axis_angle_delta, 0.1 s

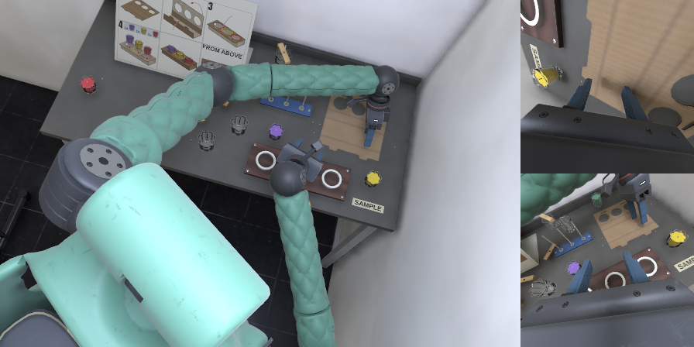R 619 147 155, 75 25 -62, 31 -95 0, 56. L 860 90 27, -25 -34 -91, 75 52 -40, 55. Base. Camera 61 -101 1349, 31 22 -93, 76 -65 10

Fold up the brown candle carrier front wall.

right position: 0.0 0.0 0.0
left position: 0.0 0.1 -0.9; rotation: -0.55 0.62 -0.55 0.5; gripper: 5.6
base: 0.0 0.0 0.0
